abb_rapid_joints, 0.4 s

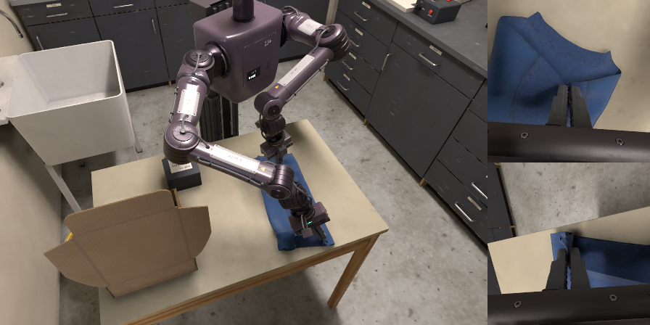R joints 79 53 -95 85 -44 -4 156, 634 -236 831, 45 29 -85, -48 -72 -50, 4. L joints 105 -19 -114 93 -73 15 5, 329 -87 836, 4 21 -98, 23 95 21, 4. Torso joints 682. Base. Camera 829 -788 1759, -47 48 -74, 71 70 0
T_ROB_R: MoveAbsJ [79.1,53.0,-94.8,84.9,-43.5,-3.9,155.7], vmax, fine, tool0;
T_ROB_R: g_MoveTo 4.1;
T_ROB_L: MoveAbsJ [105.1,-18.8,-114.3,93.0,-72.6,14.6,5.5], vmax, fine, tool0;
T_ROB_L: g_MoveTo 3.8;
Set_torso [682.2];
Set_base [0.0,0.0,0.0];

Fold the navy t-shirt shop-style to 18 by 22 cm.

T_ROB_R: g_MoveTo 16.1;
T_ROB_L: MoveAbsJ [105.1,-18.8,-114.3,93.0,-72.6,14.6,5.6], vmax, fine, tool0;
T_ROB_L: g_MoveTo 19.8;
